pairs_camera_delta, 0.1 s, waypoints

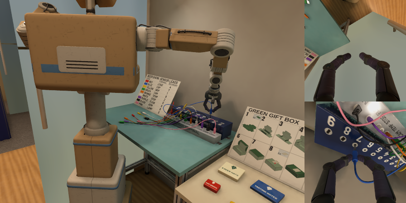R 367 53 1116, 9 78 61, -94 -14 32, 9, tips 0 -14 146, 0 12 146. L -471 -153 1196, -12 80 59, -97 3 -24, 20, tips 0 18 146, 0 -18 147. Base. Camera 1352, 3 -96 -29

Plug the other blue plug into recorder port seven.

R: position x=+0 y=+4 z=+1 rotation rx=-0.4 ry=+0.0 rz=-0.1 grip=-8 thumb thumb_x=+0 thumb_y=+15 thumb_z=-6 index index_x=+0 index_y=-20 index_z=-9 | L: position x=+0 y=+0 z=-1 rotation rx=+0.2 ry=+0.0 rz=+0.1 grip=+1 thumb thumb_x=+0 thumb_y=+1 thumb_z=+0 index index_x=+0 index_y=+0 index_z=-1 | base forward=+0 left=+0 turn_left=+0.0
